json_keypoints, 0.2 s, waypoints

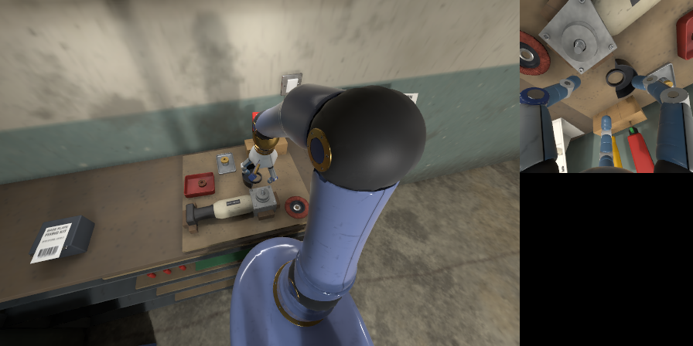R 448 16 145, 22 0 -98, 89 41 20, 84, tips 0 -50 146, 43 25 147, -43 25 146. Base. Head -14 52. Camera 13 132 697, 60 -15 -78, -25 -97 0
{"arm": {"points": [422.3, 15.7, 262.5, 401.8, -4.9, 135.0, 494.5, 37.5, 155.7], "thumb": [0.0, -50.2, 146.4], "index": [43.3, 24.7, 146.7], "middle": [-43.4, 25.0, 146.3]}, "base": [0.0, 0.0, 0.000], "head": [-0.250, 0.901]}

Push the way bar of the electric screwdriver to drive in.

{"arm": {"points": [436.9, 14.2, 252.9, 423.7, -16.2, 125.2, 511.5, 45.3, 148.7], "thumb": [0.0, -54.0, 146.4], "index": [47.0, 27.4, 146.7], "middle": [-47.1, 27.1, 146.3]}, "base": [0.1, -0.1, 0.000], "head": [-0.252, 0.900]}
